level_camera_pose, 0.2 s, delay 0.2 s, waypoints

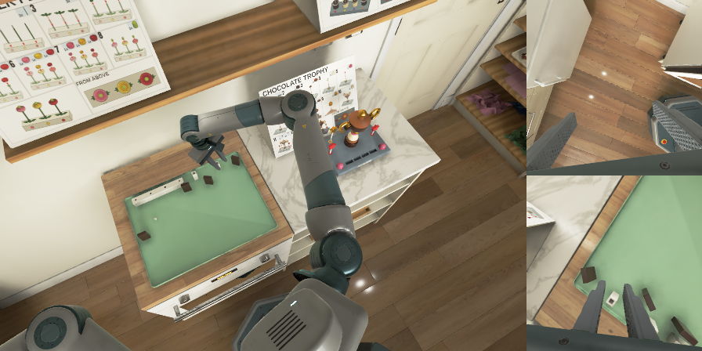R -182 1086 611, 21 97 7, -60 19 -78, 30. L -661 991 -234, 0 100 0, 52 0 85, 128. Base. Camera 2063, -1 89 46, 100 2 0
R454772403521597507440519422030 L335748192500600500552500585128 B500500500

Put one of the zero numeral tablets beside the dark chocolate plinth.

R444772398528596509470518406030 L335748191500600500552500585128 B500500501
